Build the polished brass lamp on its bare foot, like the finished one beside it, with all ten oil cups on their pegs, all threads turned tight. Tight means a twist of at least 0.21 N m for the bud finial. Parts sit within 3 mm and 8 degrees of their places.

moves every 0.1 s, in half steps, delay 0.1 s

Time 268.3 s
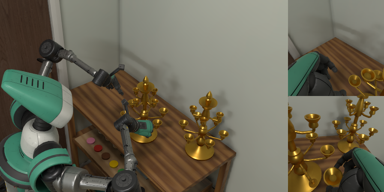C537 R509792572495587550599497515028t515517624i515575625m506545563r490541557l478541552e493757457 L477765616548586516529502404029t515484625i515423625m507457574r490460566l479461559e395724632

R482490519502498500500e504494520 L492512521
Re501500508
L500500500
L500496500
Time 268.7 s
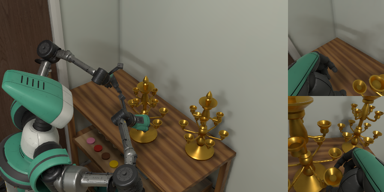C537 R506790576494586550599497517028t515517624i515575625m506545563r490543556l478541552e494755462 L476767620547587516530502405029t515484625i515423625m507457574r490460566l479461559e391727635

hold
hold
R493502509
R486502519
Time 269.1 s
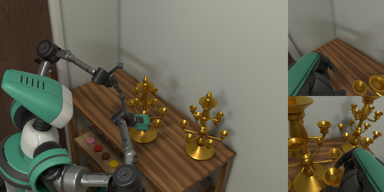C537 R506789576494586551599497517028t515517624i515575625m506545563r490543556l478541552e494755462 L476767620547587517530502405029t515484625i515423625m507457574r490460566l479461559e391726635

R482502525
R482504523
R489506515502500500500
R496508506
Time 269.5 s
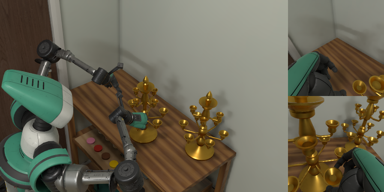C537 R502791581494586551599497517028t515517624i515575625m506545563r490543556l478541552e495754467 L476767620547587517530502405029t515484625i515423625m507457574r490460566l479461559e391726635

R500508500
R500506500
Rt502508500
R498500500
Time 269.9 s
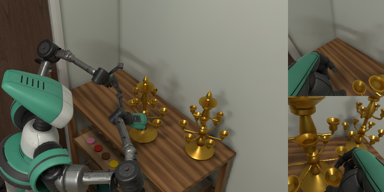C537 R502792581494586551599497517028t515517624i515575625m506545563r490543556l478541552e495755468 L476767620547587517530502405029t515484625i515423625m507457574r490460566l479461559e391726635

hold
hold
R500502500
R500506500e498494502
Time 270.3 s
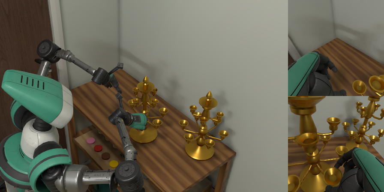C537 R502792581494586551599497517028t516517625i515575625m506545563r490543556l478541552e495755468 L476767620547587517530502405029t515484625i515423625m507457574r490460566l479461559e391726635

R500510500
R498508500500500500500t500506499i500494499
Rt500502500i500498500
R500502500t500499500i500501500
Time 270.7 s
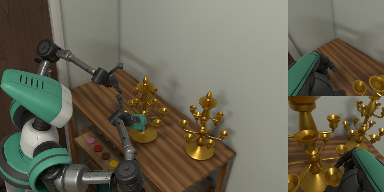C537 R502794581494586551599497517028t516517625i515575625m506545563r490543556l478541552e495755468 L476767620547587517530502405029t515484625i515423625m507457574r490460566l479461559e391726635

Rt500498500i500501500
Rt500498500i500502500
Rt500498500i500502500
Rt500495500i500506500m500500502r500499501l500500501
Rm500499506r500498504l501498503
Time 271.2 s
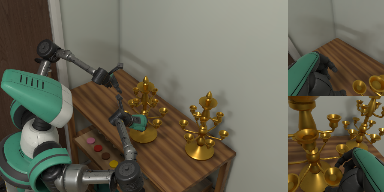C537 R502794581494586551599497517032t516514625i515578625m506545563r490543556l478541552e495755468 L476767620547587517530502405029t515484625i515423625m507457574r490460566l479461559e391726635

Ri500504500m500498507r500499503l501497503
R500496498t499499500m500499507r500499507l500499505 L496500500
R501486492m500500505 L482510501
R503474482500502500500 L464522503
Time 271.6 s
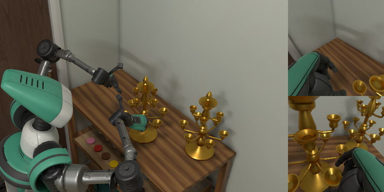C537 R502794581494586551599497517038t515510625i515583625m506543572r490540563l478539557e495755468 L475767620547587517530502405029t515484625i515423625m507457574r490460566l479461559e391726635

R509460467500504500500r500500502l501500502 L445534506
R514452451500506500500 L433540507
R521450433m500500501 L440536503
R526454422500504500500 L458526503
